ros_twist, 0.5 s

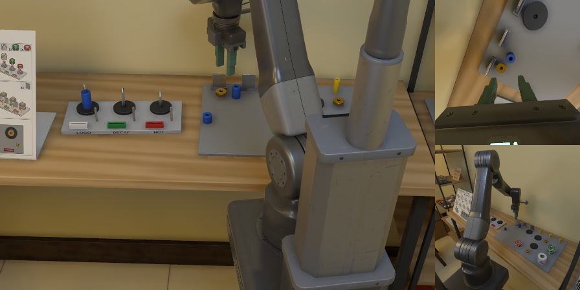R 589 69 111, 0 0 -100, -91 -41 0, 40. Base. Camera -807 298 975, 77 -12 -62, -14 -99 1

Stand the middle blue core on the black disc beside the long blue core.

twist: {linear: {x: 0.002, y: -0.052, z: -0.053}, angular: {x: -0.01, y: 0.01, z: -0.07}}
gripper: {position: 0.040}
cmd_vel: {linear: {x: 0.000, y: 0.000}, angular: {z: 0.000}}
